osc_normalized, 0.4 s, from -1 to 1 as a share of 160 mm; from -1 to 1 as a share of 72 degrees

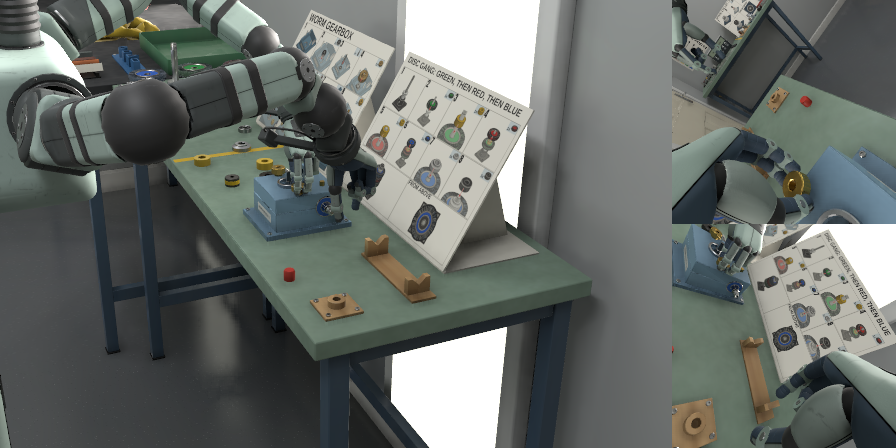R 449 -312 172, 0 0 -100, 82 58 0, 20, tips 13 16 105, 13 62 105, 5 37 62, -9 34 55. L 488 -19 92, 0 0 -100, 8 100 0, 18, tips 14 -23 104, 21 -54 106, 5 -54 105, -8 -36 47. Base. Camera -51 -1400 695, 37 83 -42, 92 -40 1

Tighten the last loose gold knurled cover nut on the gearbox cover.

[0.000, 0.000, 0.000, 0.000, 0.000, 0.000, 0.49, 0.000, 0.000, 0.000, 0.000, 0.000, 0.000, 0.000, 0.000, 0.000, 0.000, 0.000, 0.000, -0.006, -0.001, -0.008, 0.002, 0.004, -0.587, 0.91, -0.009, 0.003, 0.000, -0.002, 0.008, -0.005, 0.000, 0.000, 0.000, 0.000, 0.000, 0.000, 0.000, 0.000, 0.000]
